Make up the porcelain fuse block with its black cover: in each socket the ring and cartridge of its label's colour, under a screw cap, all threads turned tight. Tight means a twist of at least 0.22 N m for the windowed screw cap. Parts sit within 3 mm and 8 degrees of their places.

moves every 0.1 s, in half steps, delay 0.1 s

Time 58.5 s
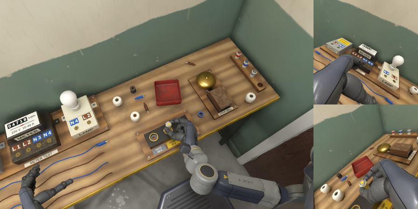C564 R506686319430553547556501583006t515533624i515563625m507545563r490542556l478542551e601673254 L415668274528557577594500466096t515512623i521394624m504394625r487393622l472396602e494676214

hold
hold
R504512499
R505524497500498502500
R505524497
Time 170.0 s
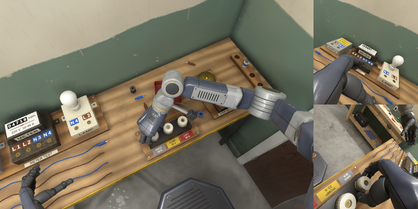C564 R492691313500600501441501420041t515519624i524575625m506575625r490540565l479540558e582653325 L415668274528557577594500466096t515512623i521394624m504394625r487393622l472396602e494676215

R500496498500398500500l500499501
R500498498500396500500e400436509
R500498498500396500500
R500498500500398500500
R502500498500398500500
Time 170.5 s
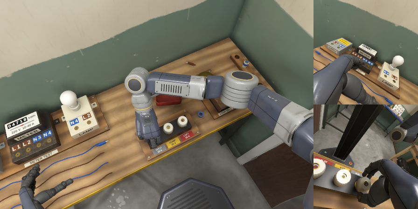C564 R492691313500600500532500405041t515519624i524575625m506575625r490540566l479539559e556637329 L415668274528557577594500466096t515512623i521394624m504394625r487393622l472396602e494676215

R502500498500398500500
R502498498500408500500t500505500i500495500m500496500e445466472
R502498498500442500500i500490500m500490500
R504500501500478500500t500505500i500495500m500496500
R504500501t500501500i500501500
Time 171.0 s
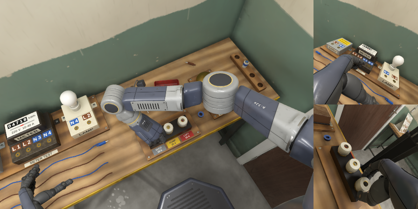C564 R492691313500600500588499452033t515522624i524571626m506570625r490540566l479539559e540628322 L415668274528557577594500466096t515512623i521394624m504394625r487393622l472396602e494676215

R502500500502500502500t500509498i499496499m500498499r500500499l500500499
Rt501517496i499491498m500493498r500500497l501500497
hold
R502498500500512500500t502518495i499489497m500491497r500500497l501501497
R504500501500550500500t502522494i499488497m499489497r500500497l501501497
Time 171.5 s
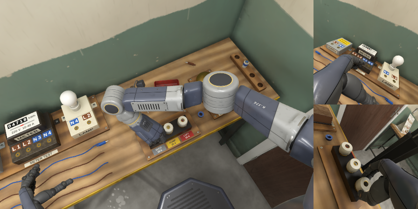C564 R491691313500600500588500452031t515524624i524570625m506570625r490540563l479539557e540628322 L415668274528557577594500466096t515512623i521394624m504394625r487393622l472396602e494676215

R504500501500590502500t503523493i498487497m499488496r500500497
R504500501500606502500t503524493r500500497l500500498e573536534
R504500501500608500500t504527491i498485496m500487495r500500497l500500498
R502500498500610500500t504530489i498483495m500485494l500500498
R502500498500610502500t504532488i498482495m500484494r500501498l500501498e604556512
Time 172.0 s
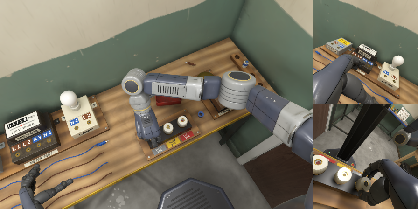C564 R492691313500600500521500402030t515525624i524570625m506570625r491540559l479540553e554636328 L415668274528557577594500466096t515512623i521394624m504394625r487393622l472396602e494676215

R502500498500610502500
R502500498500610500500r499501499
R502500498500610500500t504531488r499501499l500501499
R502500498500610500500e581556456
R502500498500610500500
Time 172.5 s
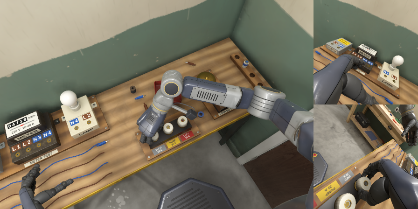C564 R492691313500600500427501432029t516526624i525570625m506570625r490541557l478541551e581653326 L416668274528557577594500466096t515512623i521394624m504394625r487393622l472396602e494676215

R502498498500608502500i497482494r500501499
R500498500500608502500
R500498500500610500500
R500498500500610500500
R500498500500610500500
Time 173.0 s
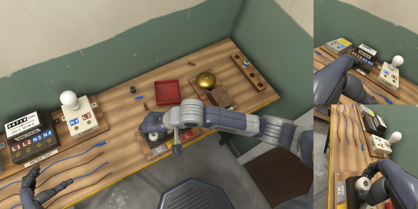C564 R492692313500600499404500526029t516525624i525569625m506569625r490542556l478542551e591667308 L416668274528557577594500466096t515512623i521394624m504394625r487393622l472396602e494676215

R502498500500610498500e442506486
R502498500500610498500
R502498502502612498500
R503498503502602498500t510532488i497484495r500501499
R507498504502564500500t515532488i496486496m498482493
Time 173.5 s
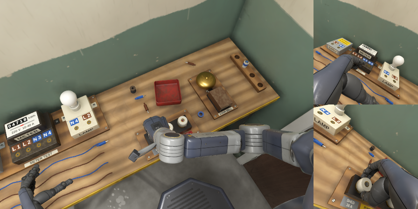C564 R491692312499600500470500595028t506526623i525566624m508571625r490542556l478542551e574669302 L415668274528557577594500466096t515512623i521394624m504394625r487393622l472396602e494676215

Rt519532489
Rt521531489i497490497
Rt522530490
Rt515521495i498492498m499487496
R507496504t503506499i498497499m500497499
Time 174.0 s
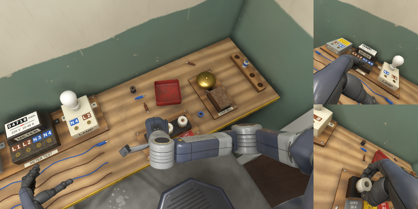C564 R491692312498600501487499599027t506526623i526566625m507571625r490543556l478542551e568667301 L415668274528557577594500466096t515512623i521394624m504394625r487393622l472396602e494676216

Rt498499499i499500499m501502500
R507498504498504498500t498498499i499501499m501503500
Rt499498499i499502500m501505500
Rt500496500i499503500m500505500r500500501
Rt505494501i499506501r500499502l500499501
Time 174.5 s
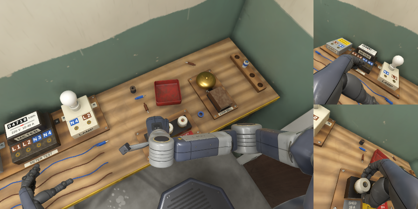C564 R492691313499600500489500599035t505522622i525569625m508575625r490543556l478542551e568667302 L416668274528557577594500466096t515512623i521394624m504394625r487393622l472396602e494676215

Rt508496502i499506501m499499500r500498506l500498505
Rt508499501i499504500m499498500r500499504l500499504
R502498498t505501501r500499506l501499506
R502492498t503501500r500499505
R502476498r500499505l501499504e491490512
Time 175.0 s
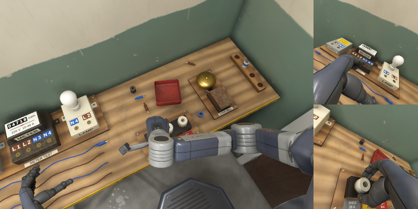C564 R492691313500600500489500599042t513518624i524575625m507575625r490541562l479540556e567667302 L415668274528557577594500466096t515512623i521394624m504394625r487393622l472396602e494676215

R506464499t501499500i500501500m500502500r500500502l500500502
R513462499r500500501
R518464500t501499500
R521464498e499502496
R519464498e497516467
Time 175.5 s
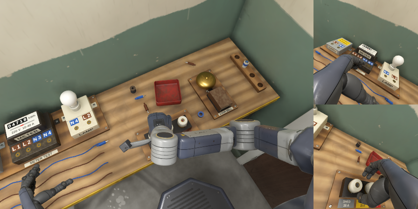C564 R494682313500600500489500599044t515518624i524576625m507577625r490540566l479539559e566665304 L415668274528557577594500466096t515512623i521394624m504394625r487393622l472396602e494676215

R519464496t500495500i500505500m500504500e493530427
R529464498t500490500i500510500m500510500e494532405
R537462500e493524407
R541460501e491514416
R536464502e488506432
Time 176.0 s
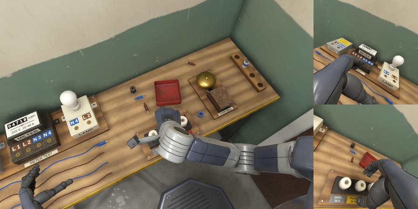C564 R501672313500600500488500599061t515509624i524585625m507586625r490540566l479539559e564671286 L415668274528557577594500466096t515512623i521394624m504394625r487393622l472396602e494676215

R530470502e485502448
R518480502e488500469
hold
R502498498
hold
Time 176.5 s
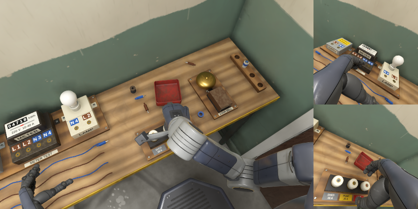C564 R506666313500600500488500599063t515508624i524586625m507587625r490540566l479539559e561671274 L415668274528557577594500466096t515512623i521394624m504394625r487393622l472396602e494676215

hold
hold
hold
hold
hold
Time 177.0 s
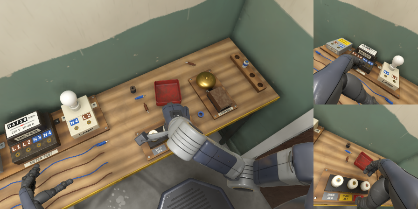C564 R506667313500600500489500599063t515508624i524586625m507587625r490540566l479539559e561671274 L415668274528557577594500466096t515512623i521394624m504394625r487393622l472396602e494676215

hold
hold
hold
hold
hold
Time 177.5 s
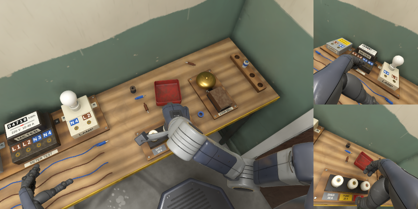C564 R506667313500600500489500599063t515508624i524586625m507587625r490540566l479539559e561671274 L415668274528557577594500466096t515512623i521394624m504394625r487393622l472396602e494676215

done
